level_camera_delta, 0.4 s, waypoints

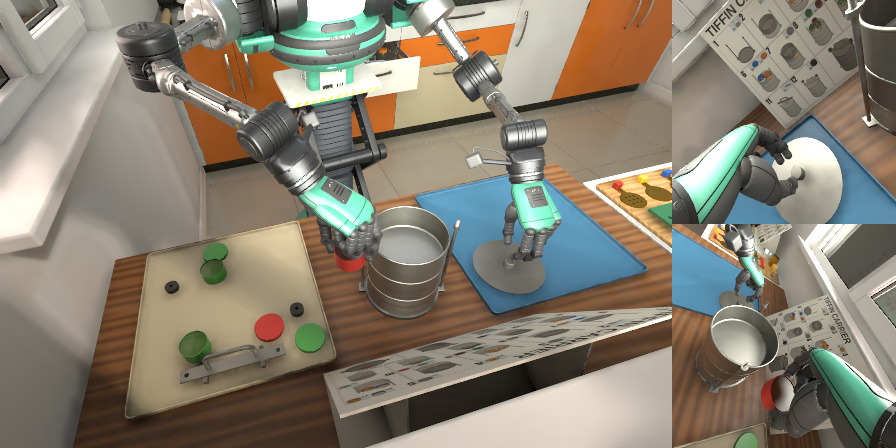R 2 427 371, -2 99 -10, 95 -2 -31, 29, tips 14 17 124, 15 78 125, 7 43 69, -10 41 60, -21 40 55. L 336 557 478, -1 100 0, -19 0 98, 25, tips 15 -27 125, 24 -67 125, 7 -67 125, -10 -40 66, -22 -39 60. Base. Camera 624, -3 70 71, 100 5 0

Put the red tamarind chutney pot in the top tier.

R595491520500481500485t500505499i500495500m500500500r500500500l501500500 L506507499500501500499t500500500i500500500r500500500l500500500 B500500500
